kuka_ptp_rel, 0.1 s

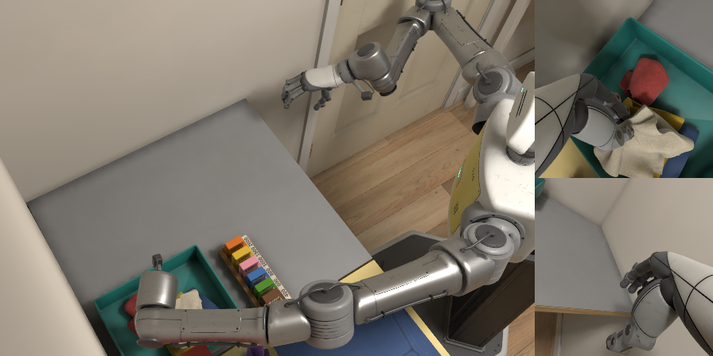R joints 47 70 -54 142 27 -67 70, 571 -183 118, 29 10 -95, 90 31 31, 75, tips 11 5 134, 25 96 136, 6 97 135, -11 97 131. L joints 88 62 -109 37 -58 75 -157, 712 490 81, -43 -32 -84, -69 -49 54, 1, tips 18 -46 133, 25 -63 135, 6 -63 134, -11 -59 131. Torso joints 577. Base. Camera 452 919 1504, 9 -52 -85, -96 -26 6

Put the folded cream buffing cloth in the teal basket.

R: GRIP(74.6)
L: PTP_REL {A1 -0.05, A2 0.02, A3 0.01, A4 0.12, A5 -0.01, A6 -0.10, A7 0.06}
L: GRIP(0.0)
